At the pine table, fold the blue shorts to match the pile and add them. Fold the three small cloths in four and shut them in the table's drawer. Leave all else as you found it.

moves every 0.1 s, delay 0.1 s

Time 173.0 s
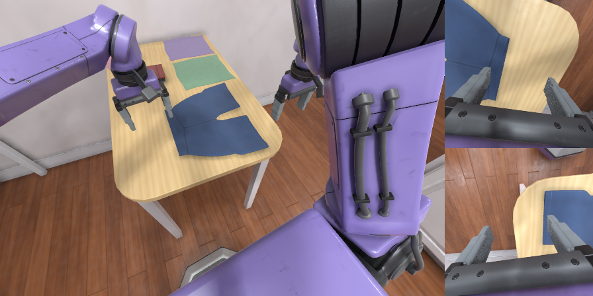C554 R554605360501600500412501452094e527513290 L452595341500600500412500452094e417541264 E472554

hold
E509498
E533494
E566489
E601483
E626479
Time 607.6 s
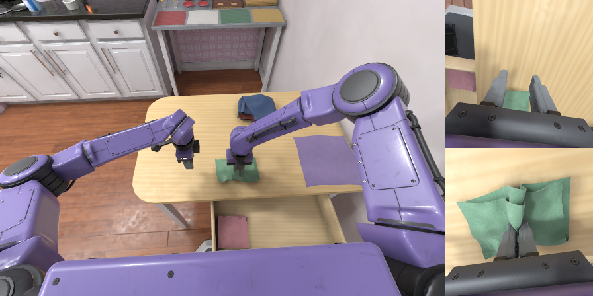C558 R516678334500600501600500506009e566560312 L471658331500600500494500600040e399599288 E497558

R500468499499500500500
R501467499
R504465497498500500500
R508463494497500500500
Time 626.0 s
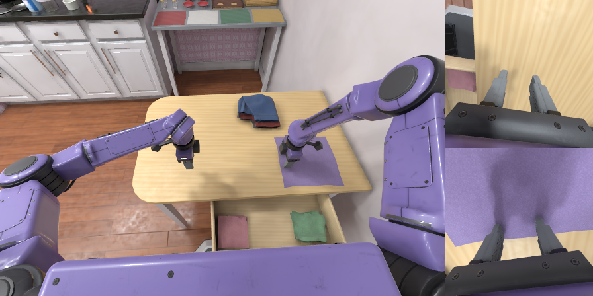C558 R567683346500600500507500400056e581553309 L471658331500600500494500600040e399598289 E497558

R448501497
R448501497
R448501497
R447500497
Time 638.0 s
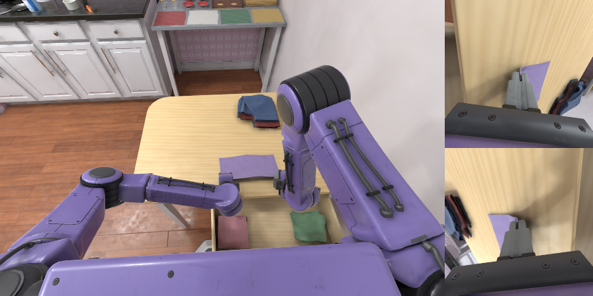C558 R558680326496578563505563422003e538557307 L504679323497578563495437578003e424617291 E497558

hold
hold
hold
R500499500500500500510e505499501 L500499500500500500510e500503498
R500498500500500500515e509497502 L500498500500500500515e500504497
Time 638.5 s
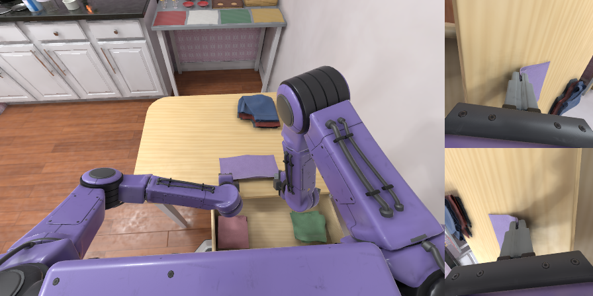C558 R558680326497578563505563422004e538557307 L504679323497578563495437578003e424617290 E497558

R500496499e512495503 L500496499e499504497
R500494496e513493502 L500494496
R501490489e516490502 L500490489
R501486483500499500503e520486502 L500486483
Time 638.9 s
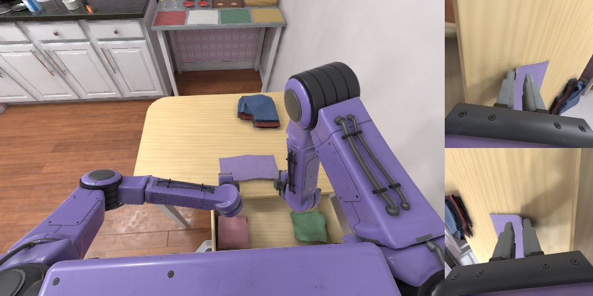C558 R558678326497578563505563422018e541556308 L504678322497578563495437578018e424618289 E497558

R500485487497498500500 L499485486498500500500
R498485495493497499504 L497486493495500500506
R495484504487496498500 L493485501490500500500
R492481509482495497505 L489483505487500500504
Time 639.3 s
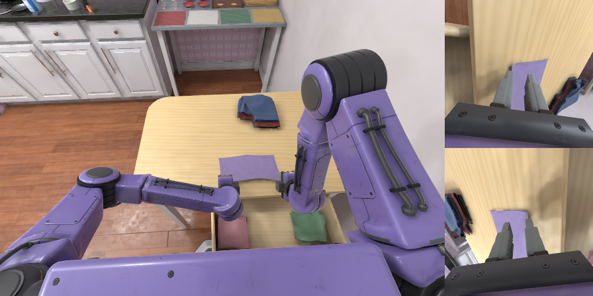C558 R558674322496580560507560420025e546550308 L503674319497579561495439579024e423617291 E497558

R491480510479494496500 L487481507484500499500
R491481510478493495504 L487482506484500499503
R492485508479491495500 L488484506484500499500
R492490508481489495504 L488487506486500500500
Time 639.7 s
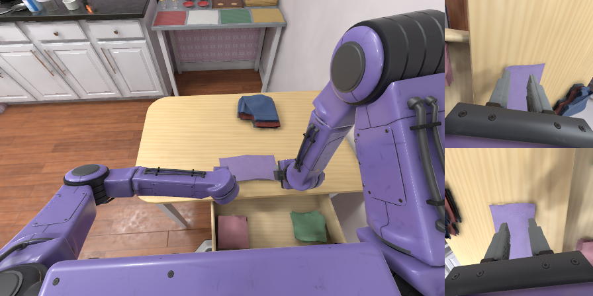C558 R556668325497591541515541410034e550536302 L500668320498588547495453588031e418614291 E497558

R492495508486485495500 L488489507488500500500
R491498509490481495505 L488491508491500500500
R490499509494478496500 L488491508492500499500
R489500509496476496504 L488491507493500499503
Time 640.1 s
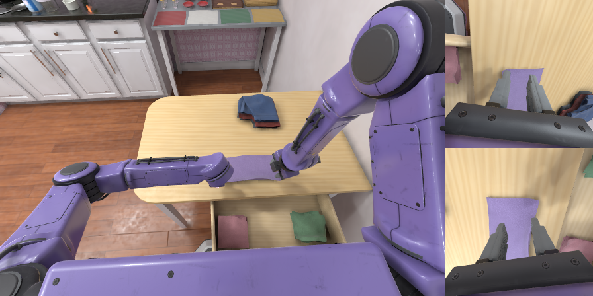C558 R553666328497597526532525409043e553531298 L496665322498594535495465594031e414611291 E497558

R489500508496476497500 L487492507493500500500
R488501508496476497505 L488492507494500500504
R488500508496476497500 L488493507494499500500
R487501508497476497504 L488492507494499500500
